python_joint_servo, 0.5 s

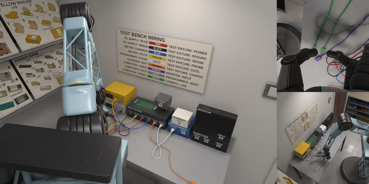R joints -21 54 -7 116 30 9 -3, 607 144 59, 5 -1 -100, 99 -16 6, 26, tips 0 -28 163, 30 125 157, 0 21 160, -30 125 157. Torso joints 677. Base. Camera -403 -237 975, 85 12 -52, 15 -99 2
arm.servo_j([-0.370, 0.935, -0.118, 2.029, 0.515, 0.149, -0.046])
arm.gripper.move(0.026)
arm.move_thumb(0.000, -0.028, 0.163)
arm.move_index(0.030, 0.125, 0.157)
arm.move_middle(0.000, 0.021, 0.160)
arm.move_ring(-0.030, 0.125, 0.157)
torso.move(0.677)
base.move(0.000, 0.000, 0.000)

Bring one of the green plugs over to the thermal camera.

arm.servo_j([-0.400, 0.905, -0.102, 2.110, 0.558, 0.042, 0.003])
arm.gripper.move(0.022)
arm.move_thumb(0.000, -0.024, 0.159)
arm.move_index(0.030, 0.125, 0.156)
